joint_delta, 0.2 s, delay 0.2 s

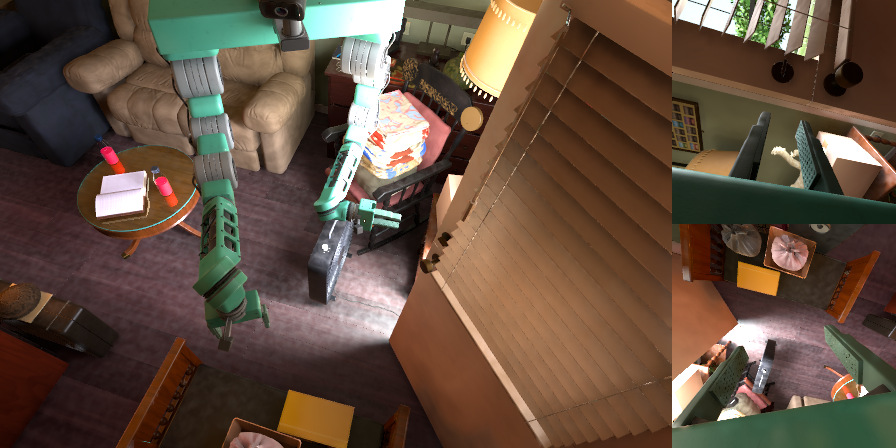R joints -1 31 49 29 127 138 128, 618 -229 1209, 0 0 -100, 0 -100 0, 104. L joints -34 -46 47 78 51 120 -29, 345 292 1116, 45 89 0, 0 0 -100, 34. Torso joints 600. Base. Camera 971 -113 2087, -56 17 -81, 24 97 3

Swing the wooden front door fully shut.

R500500501500499501499500 L499500500500500501499500 B539528477
